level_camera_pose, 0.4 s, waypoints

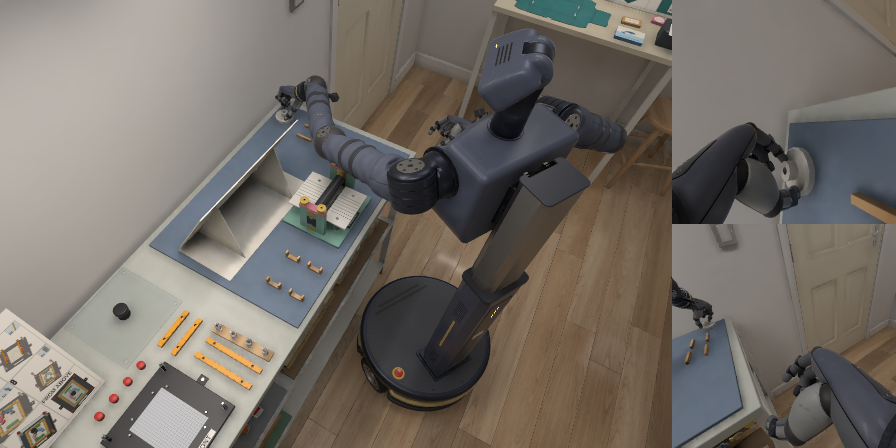R 383 1138 1168, -73 65 -21, -27 0 96, 32, tips 14 14 124, 15 79 125, 6 43 74, -10 40 66, -21 39 59. L -144 1155 1298, -48 87 -15, 30 0 -95, 21, tips 15 -21 124, 15 -69 125, 7 -44 74, -10 -41 66, -21 -39 60. Base. Camera 1194, 3 82 57, 100 -4 0
R596784542427565479473500596032t500500500i500500500m500500500r500500500l500500500 L464789575452587485530500405021t500500500i500500500m500500500r500500500l500500500 B500500500

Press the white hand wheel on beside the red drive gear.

Rm500501499l500500501 L464789575452587485530500405018i500506500
